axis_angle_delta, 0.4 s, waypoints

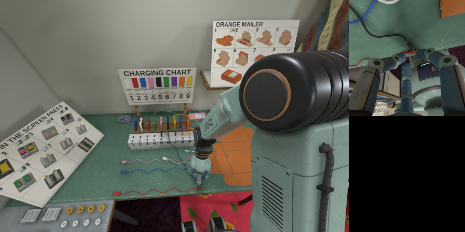R 249 61 50, -35 6 -93, -71 -66 22, 20, tips 0 -11 147, 23 13 147, -14 8 148. Base. Camera 55 201 695, 70 -8 -71, -12 -99 0

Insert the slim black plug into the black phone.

position: 0.0 0.0 -0.2; gripper: 1.5; thumb: 0.0 0.1 0.0; index: 0.0 0.0 0.0; middle: 0.5 -0.2 -0.1
base: 0.0 0.0 0.0
